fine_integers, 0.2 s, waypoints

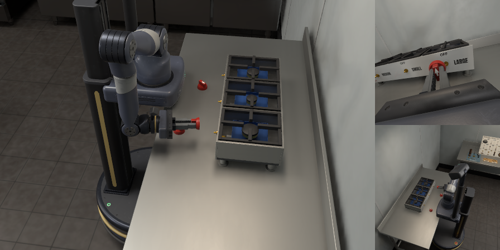R 259 -263 99, 98 18 -2, 18 -98 3, 12. Base. Camera 410 -1354 1095, -11 73 -67, 99 15 0
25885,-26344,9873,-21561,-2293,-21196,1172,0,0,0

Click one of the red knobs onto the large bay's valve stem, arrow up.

24754,-27553,7651,-22063,-214,-22177,0,-16,3,-1
